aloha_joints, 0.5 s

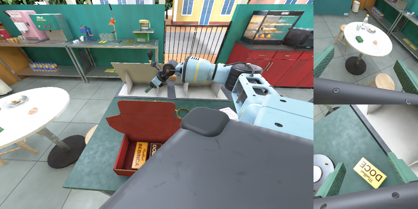R joints 100 73 -86 93 -92 46 -1, 590 -443 997, 60 22 -77, 35 -94 0, 77. L joints 34 78 30 129 66 -75 -138, 453 448 1301, 94 3 -33, 8 -99 13, 110. Torso joints 463. Base. Head -45 43. Camera 136 -59 1387, 52 -52 -68, -70 -71 0
[0.598, 1.366, 0.524, 2.247, 1.160, -1.315, -2.402, 1.00, 1.743, 1.278, -1.497, 1.615, -1.606, 0.796, -0.024, 0.70, 0.463, 0.000, 0.000, 0.000, -0.781, 0.742]

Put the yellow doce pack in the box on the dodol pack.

[0.598, 1.366, 0.524, 2.247, 1.160, -1.316, -2.402, 1.00, 1.703, 1.081, -1.474, 1.251, -1.318, 1.158, -0.875, 0.70, 0.463, 0.000, 0.000, 0.000, -0.778, 0.743]
